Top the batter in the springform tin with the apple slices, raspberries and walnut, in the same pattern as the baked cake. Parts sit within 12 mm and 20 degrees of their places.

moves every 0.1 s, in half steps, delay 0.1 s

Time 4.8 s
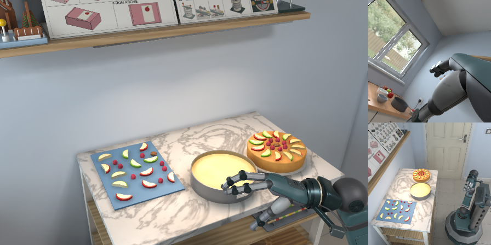C530 R529637393416554491445416506096t515488623i521606624m504606625e618716400

hold
Rm500498500
Ri498500500m500481499
Ri496500500m500456485
Ri495500500m501445462
Rm502460457
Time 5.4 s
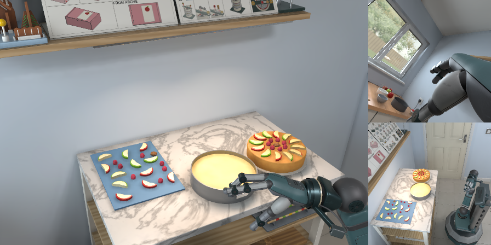C530 R529637393416554491445416506085t515488623i518605624m504571617e618716400

Ri498500500m502483470
hold
Rm500499494
Rm500500495
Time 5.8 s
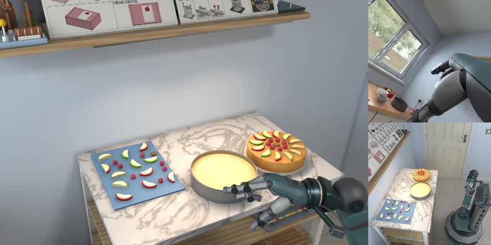C530 R529637393416554491445416506072t515488623i516605624m506543579e618716400

B500500503
B499500510
B497500522
B495500533
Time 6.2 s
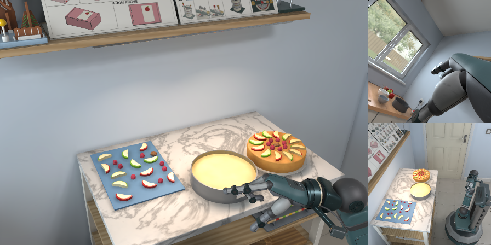C530 R529637391417554490445416505072t515488623i516605624m506544574e618716400

B494500543
B493500552
R501500498 B492500561
B491499568
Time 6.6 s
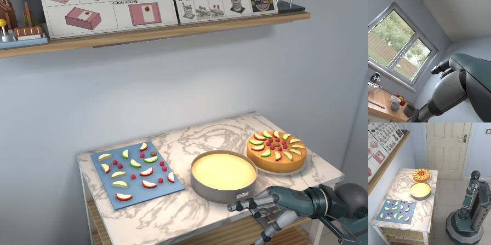C530 R530637378419554479445416497072t515488623i516605624m506544574e617716399

B490499574
R500500500500500500500 B489499578
B489499580
B489499582
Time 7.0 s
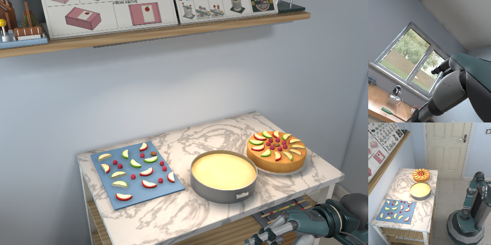C530 R535637358425554462447416485072t515488623i516605624m506544574e616716398

B489499582
B489499580
B489499578
B490499573
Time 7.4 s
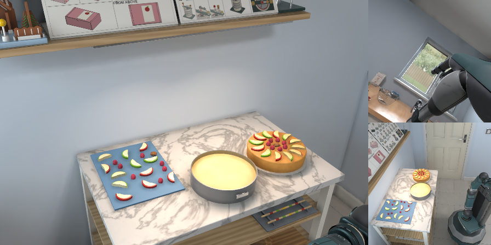C530 R546637338436554445452416473072t515488623i516605624m506544574e615716395

B491499567
B492499560
B493500552
B494500542
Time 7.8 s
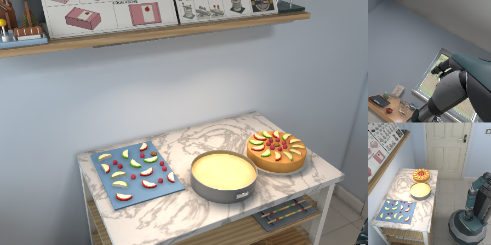C530 R558637324448554434458416465072t515488623i516605624m506544574e614716393

B495500532
B497500522
B499500511
B506500503
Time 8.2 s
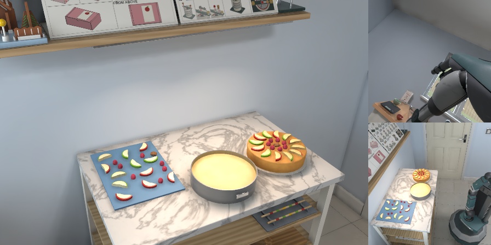C530 R564637318454554430461416461072t515488623i516605624m506544574e614716392

B519500499
R496500502 B535500499
B547500499
B553500499
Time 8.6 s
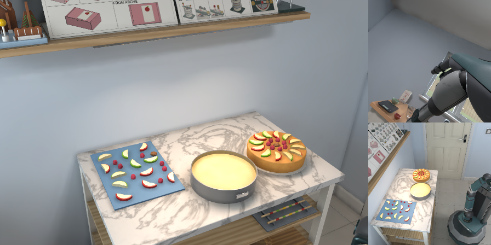C530 R555637322454554430461416461072t515488623i516605624m506544574e607716395

B552500499
B543500500
B529500500
B513500499
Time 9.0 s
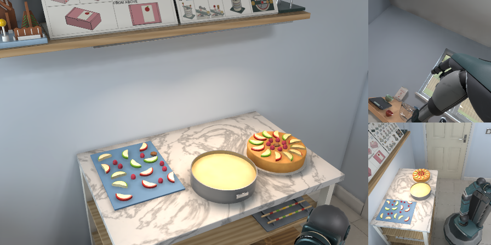C530 R535637328454554430461416461072t515488623i516605624m506544574e588716401

B505500491
B507500477
B513499460
R497500501 B519499446
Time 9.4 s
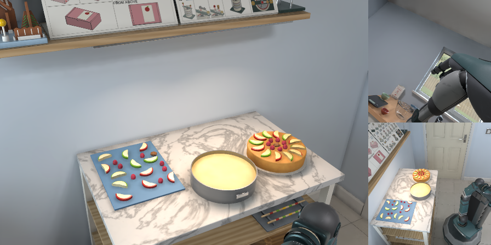C530 R530637332451554432459416463072t515488623i516605624m506544574e584716403

R497500501500500500500 B523499436
B525498430
B526498427
R501500503500500500500 B525498431
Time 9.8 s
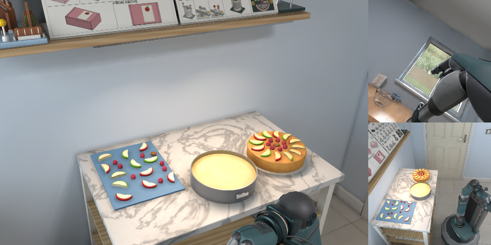C530 R512637348438554443453416472072t515488623i516605624m506544574e579716407

B522499439
B518499447
R501500498 B514499461
B508499476
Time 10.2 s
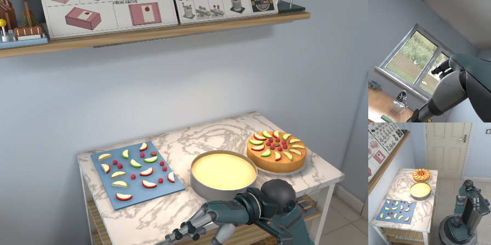C530 R499637366429554454449416480072t515488623i516605624m506544574e575716412

hold
hold
hold
R500498500
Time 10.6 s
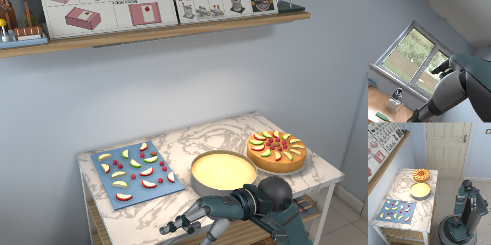C530 R497637368428554456448416481072t515488623i516605624m506544574e574716414

hold
hold
hold
R500498500 B500500500
R500494500e500496500
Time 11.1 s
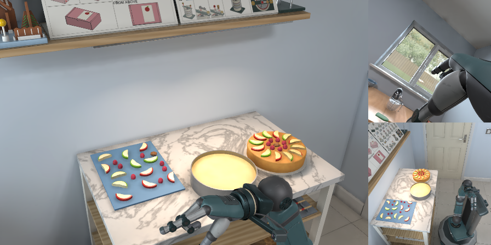C530 R497636368428554456448416481072t515488623i516605624m506544574e574716413

R500490500e502488501
R500482500e503482502
R500474500e502474501
R500468500e502468501
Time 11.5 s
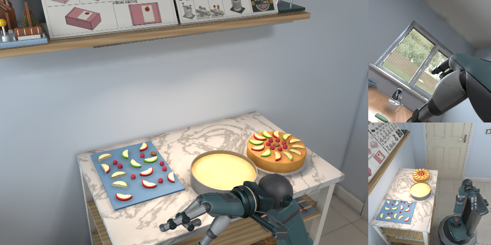C530 R497634368428554456448416481072t515488623i516605624m506544574e574714413

R500462500e502462501
R500456500e498458499
R500450500e491454495
R500446500e480454490
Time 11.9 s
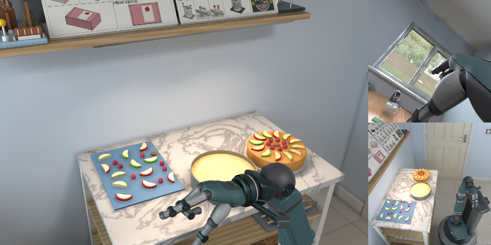C530 R497626368428554456448416481072t515488623i516605624m506544574e573706413

R500450500e484454492
R500456500e497458498
R500458500e503458502
R500458500e505458503
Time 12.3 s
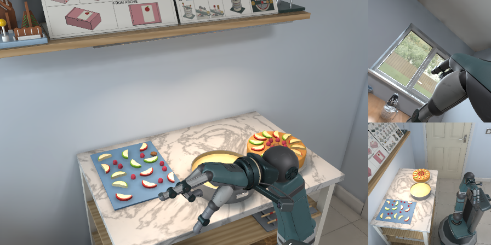C530 R497616368428554456448417481072t515488623i516605624m506544574e570697412

R500458500e503456502
R502456501e500458500
R500454500e497458498
R500458500e502458501
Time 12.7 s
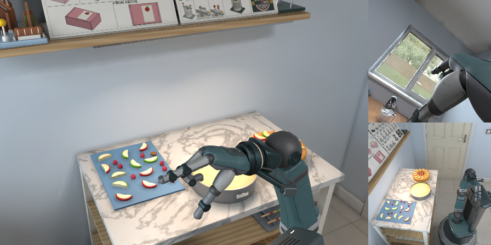C530 R497606368428554456448416481072t515488623i516605624m506544574e571688412

R500458500e500458500
R500458500e500458500
R498458499e502458501
R500460500e505458503
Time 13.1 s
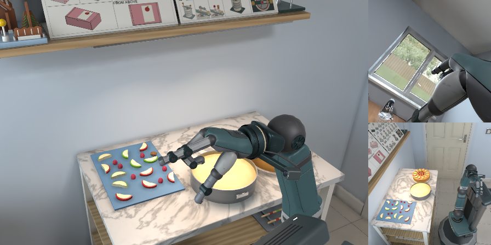C530 R497597368428554456448416481072t515488623i516605624m506544574e570679412

R502456501e500456500
R500456500e500458500
R500458500e502456501
R500460500e503458502
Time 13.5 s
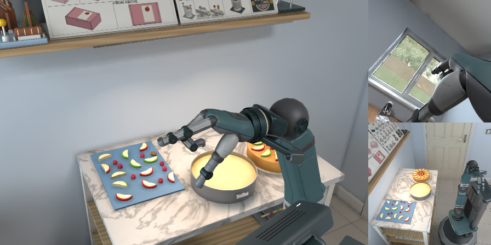C530 R497588368428554456448416481072t515488623i516606624m506544574e571669412

R500454500e497458498
R500456500e498456499
R500458500e503458502
R502458501e502458501
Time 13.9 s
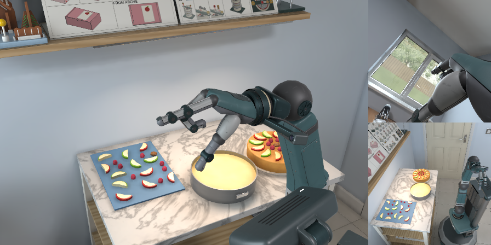C530 R497579368428554456448417481072t515488623i516606624m506544574e570660412

R500458500e500458500
R500460500e502458501
R500458500e500458500
R500456500e497458498
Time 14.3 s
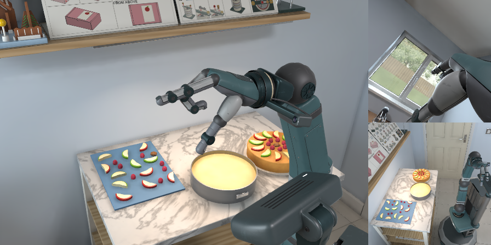C530 R497571368428554456448417481072t515488623i516606624m506544574e571652412

R500458500e502458501
R500460500e505458503
R502456501e500458500
R500456500e500458500
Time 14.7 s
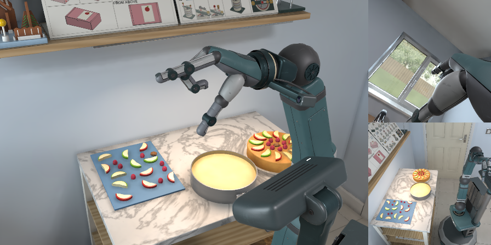C530 R497562368428554456448417481072t515488623i516606624m506544574e571643412

R498458499e502458501
R500458500e503458502
R500456500e502456501
R500456500e502456501
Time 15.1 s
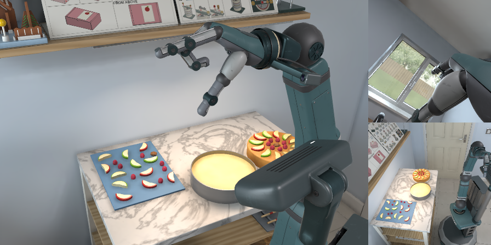C530 R497553368428554456448416481072t515488623i516606624m506544574e571634412

R502456501e500456500
R502458501e502458501
R500462500e509460505
R500470500e520462510
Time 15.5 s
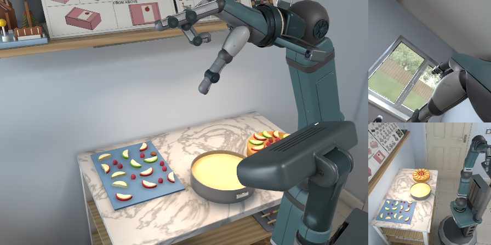C530 R497544368428554456448417481072t515488623i516606624m506544574e571624412

R500476500e515472509
R502484501e505482503
R500490500e498492499
hold
